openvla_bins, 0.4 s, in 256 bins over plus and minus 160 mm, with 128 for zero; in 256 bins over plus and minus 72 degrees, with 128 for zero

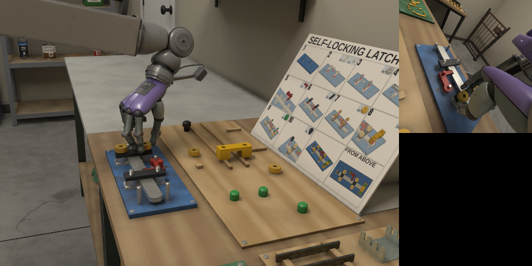R -117 21 873, -3 94 35, -62 26 -74, 30, tips 15 25 122, 24 69 123, 6 70 123, -8 30 71, -18 31 64. Base. Camera 376, 3 -94 -35

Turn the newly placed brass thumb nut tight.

128 128 128 130 66 105 83 128 128 128 128 129 128 128 128 128 128 129 132 128 128 131 128 128 128
